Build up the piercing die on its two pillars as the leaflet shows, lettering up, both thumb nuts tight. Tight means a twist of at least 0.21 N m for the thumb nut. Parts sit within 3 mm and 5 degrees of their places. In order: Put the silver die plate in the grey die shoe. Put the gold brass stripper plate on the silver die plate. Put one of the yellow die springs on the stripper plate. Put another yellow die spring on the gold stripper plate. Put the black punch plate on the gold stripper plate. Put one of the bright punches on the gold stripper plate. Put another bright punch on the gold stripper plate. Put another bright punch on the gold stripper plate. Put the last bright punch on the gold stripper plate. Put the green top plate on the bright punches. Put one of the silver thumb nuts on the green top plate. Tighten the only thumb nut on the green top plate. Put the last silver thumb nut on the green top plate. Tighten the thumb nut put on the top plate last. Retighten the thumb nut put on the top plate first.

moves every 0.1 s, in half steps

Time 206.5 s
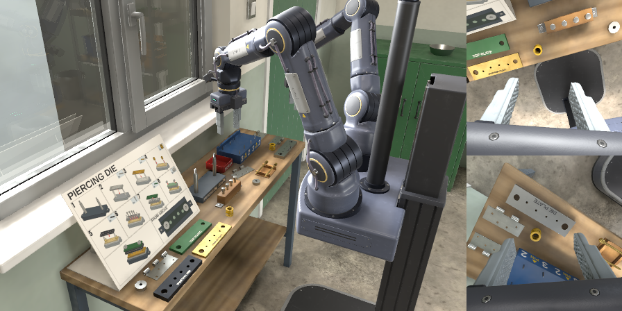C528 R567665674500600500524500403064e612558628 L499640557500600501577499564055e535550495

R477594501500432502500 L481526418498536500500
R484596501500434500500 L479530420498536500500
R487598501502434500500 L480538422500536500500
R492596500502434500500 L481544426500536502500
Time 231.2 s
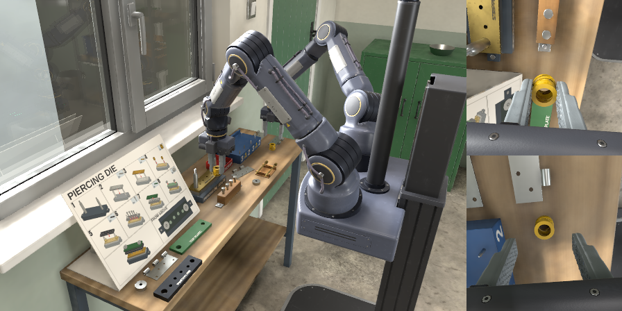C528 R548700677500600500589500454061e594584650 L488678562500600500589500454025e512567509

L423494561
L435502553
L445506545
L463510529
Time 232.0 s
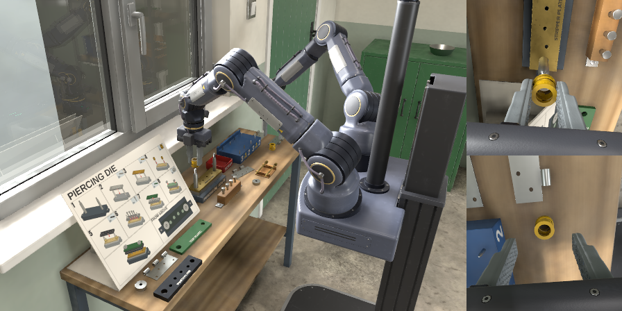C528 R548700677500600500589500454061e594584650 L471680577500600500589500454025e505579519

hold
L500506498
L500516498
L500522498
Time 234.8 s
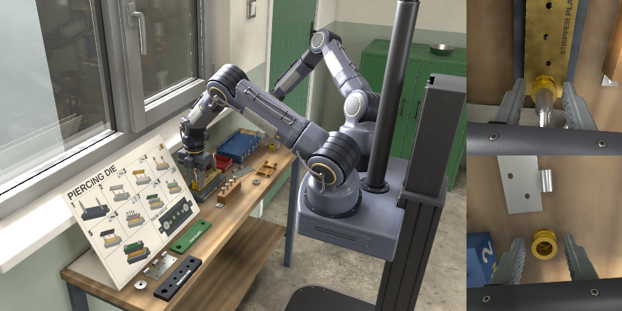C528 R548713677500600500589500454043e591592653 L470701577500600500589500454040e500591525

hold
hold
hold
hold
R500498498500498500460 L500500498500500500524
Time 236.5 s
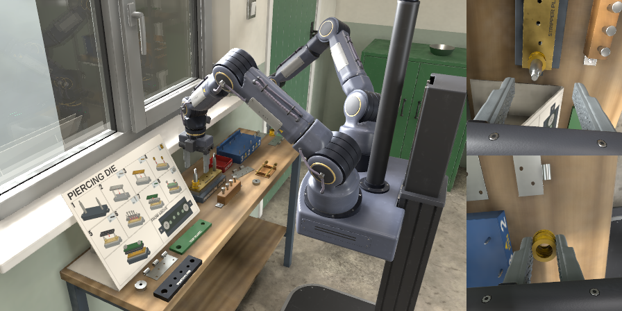C528 R547695676500600500589501454024e596581648 L472684574500600500589500454064e504579518

R460420450 L532438419
R448438438 L531456406500500500500
R438454427 L526470397
R435464422 L523480392
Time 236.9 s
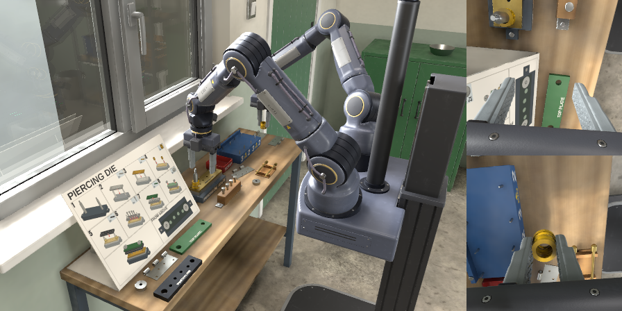C528 R536681664500600500589500454024e593573641 L478673555499600500589501454064e511566502

R435476422 L515488393
R433482422 L507494391
R431488420 L497498391
R430492417 L489498389
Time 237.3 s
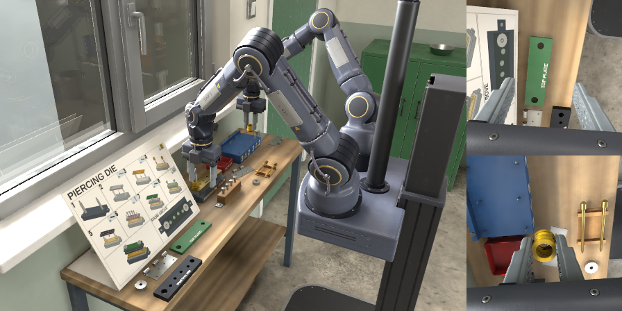C528 R519677645500600500589500454024e583572636 L479672529500600500589501454064e517560487

R431496420 L482498394
R431498420 L476498393
R433500422 L473500396500502500500
R431500420 L470500395
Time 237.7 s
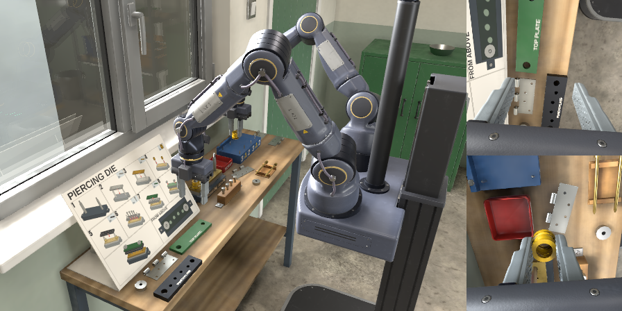C528 R504677628500600500589500454024e571574630 L474672506500600501588500453064e521559475

R431500420 L470504395
R435502424 L473512398
R442504430 L478530403
R450506440 L482550412
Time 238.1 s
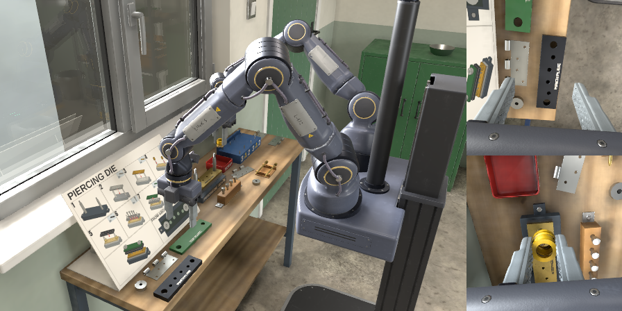C528 R490678612500600500589500454024e558579622 L468677485500600501588500453064e521561468

R466508460 L491572430
R481508475 L497584448
R494504490 L501588467
R500500498 L502580482
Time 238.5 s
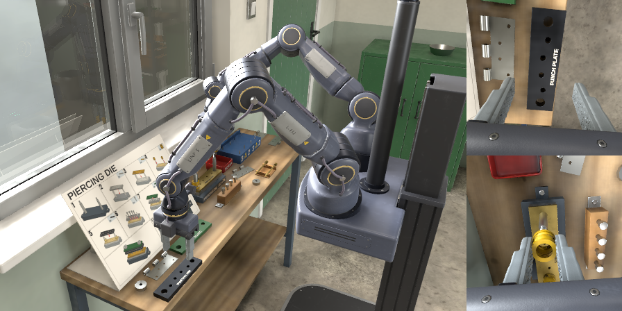C528 R486679607500600500589500454024e553582619 L467695475500600501588500453064e511570464

L502556492
L502534498
R502498500 L502514500
L502504500
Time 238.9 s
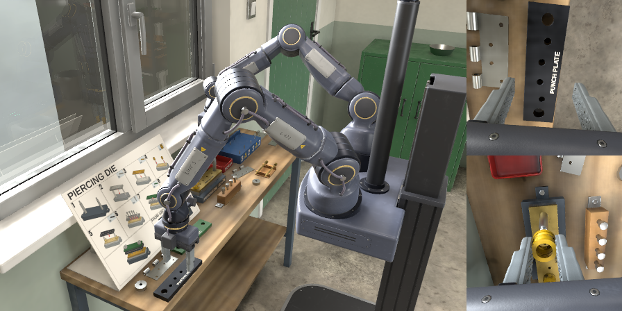C528 R486679607500600500589500454024e553582619 L466702474500600500588500453064e506576463

hold
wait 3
R503498503 L503496503
R505498505 L503496505
hold
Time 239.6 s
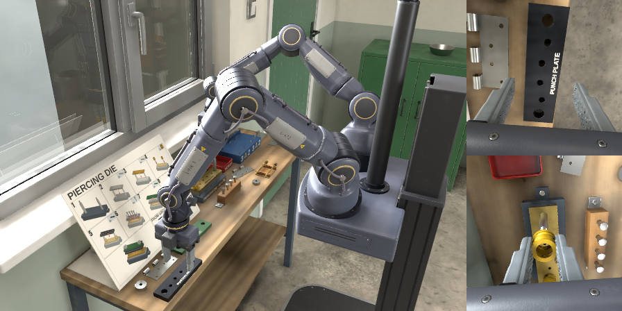C528 R486679607500600500589500454024e554582619 L467702474500600500588500453064e506576464

hold
hold
R502508500
R502516502
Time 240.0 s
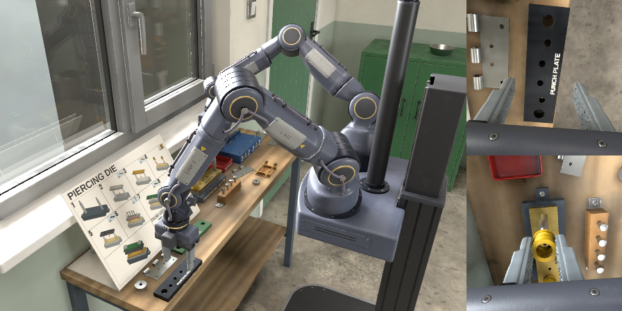C528 R486680607500600500589500454024e553582619 L467702474500600500588500453064e506576464

R502522502
R502522500
R502522500
R502522500
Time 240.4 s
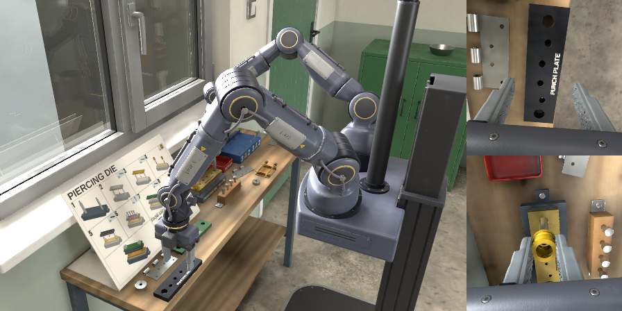C528 R486685608500600500589500454024e552584619 L467702474500600500588500453064e506576464

R502522500
R504524501
R504532501
R502540500
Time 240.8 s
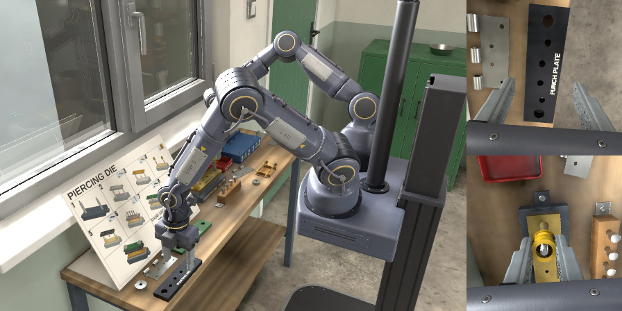C528 R486691608500600500589500454024e550588619 L467702474500600500588500453064e506576464

R502544500
R502542502
R504534501
R502520500
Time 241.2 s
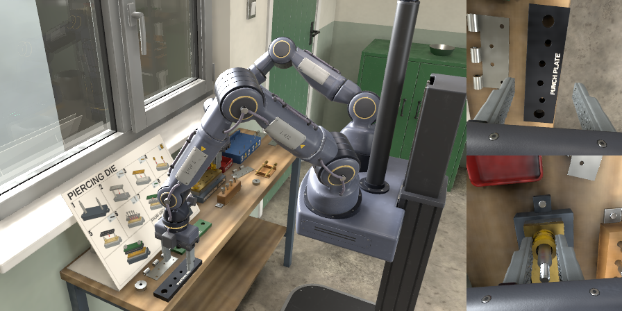C528 R486700608500600500589500454024e547593619 L467702474500600500588500453064e506576464

hold
R502500500
hold
hold
R502500500500500500516 L502516502
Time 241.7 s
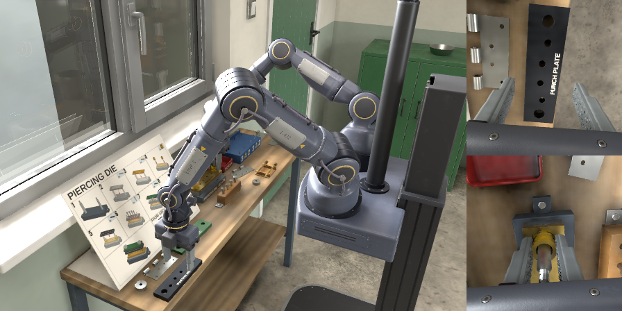C528 R486701608500600500589500454024e546593619 L467702474500600500588500453064e506576464

L502532502500502500500
L502542502
L500542502
L502532500
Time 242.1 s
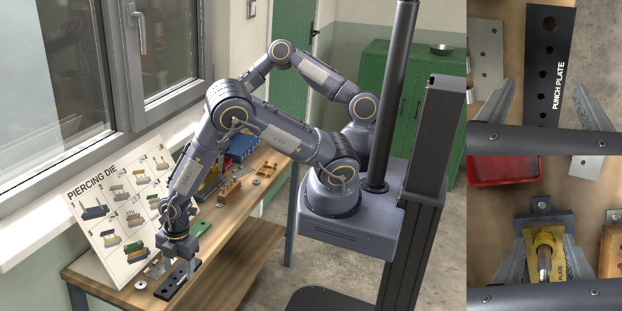C528 R486702608500600500589500454040e546594619 L466711475500600500588500453064e502582464

L502522500
L502516500
L502516500
hold
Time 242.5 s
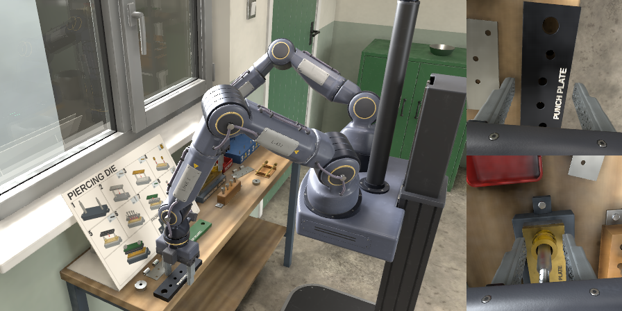C528 R486702608500600500589500454040e546594619 L466715475500600500588500453064e499585465

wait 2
L502498500
L502498500500500500460
L502498500500500500460
L502498500500500500460
hold
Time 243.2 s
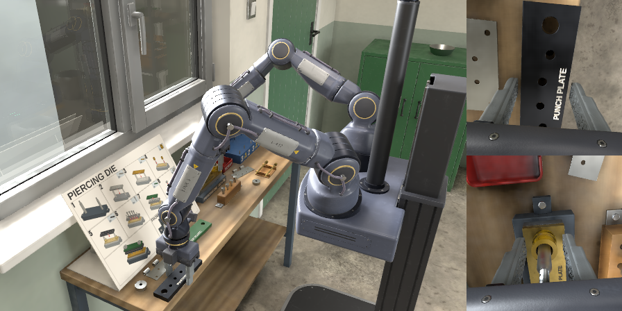C528 R486702608500600500589500454040e546594619 L466715475500600500588500453050e499586465

L502498500500500500460
L502498500500500500490
R502496500 L502496500500500500490
R502480500 L502482500500500500490
R502460500 L502460500e517470508
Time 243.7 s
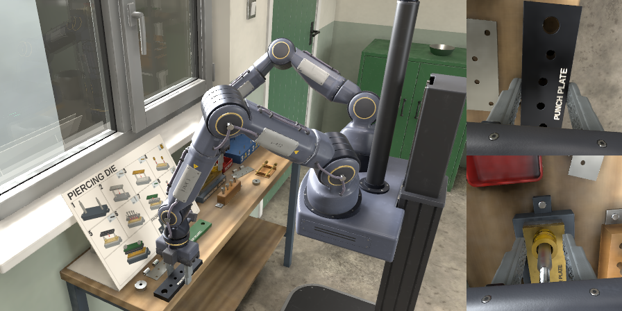C528 R486700608500600500589500454040e547593619 L466715475500600500588500453048e499585465

R506430501 L502426502e533448507
R513410507 L502398509e549436502
R533404519 L505392526e552434507
R554416532 L510402547e547442518
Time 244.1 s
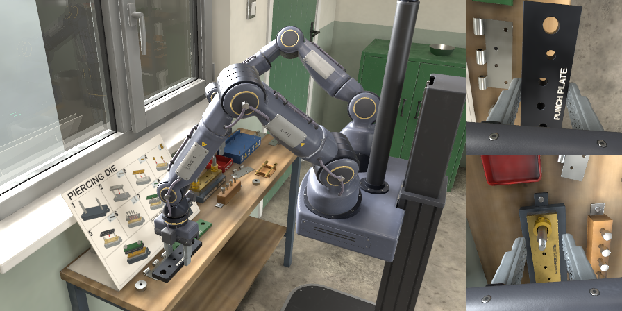C528 R489683609500600500589500454040e555582620 L467697477500600500588500453048e509572466

R572436546 L515420573
R585456553 L520438588
R592470557e581460534 L524452597
R594480557 L528462598
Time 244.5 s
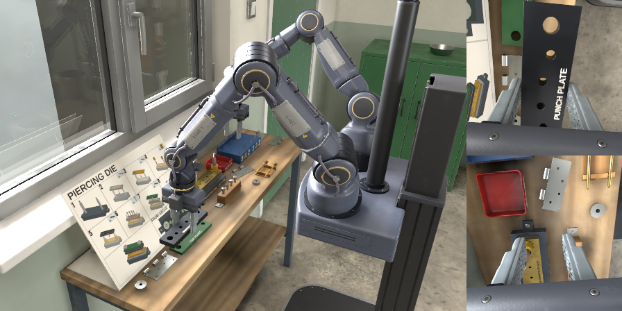C528 R506672620500600500589501454040e571570626 L470684494500600500588500453048e515564473

R596488560 L535472604500498500500
R596492560 L537478602
R597498560 L537482602
R594500557 L536486600
